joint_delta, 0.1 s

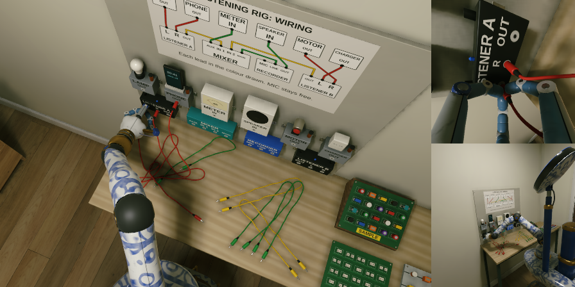R joints -28 44 18 93 62 -44 148, 670 352 111, 90 8 -42, -42 28 -86, 7, tips 0 -8 128, 12 5 131, -11 6 131. Torso joints 461. Base. Camera 199 -103 1282, 35 13 -93, 38 -92 1

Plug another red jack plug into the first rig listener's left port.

R494508493507460478525493t500501500i496499498m504499498 B500500500
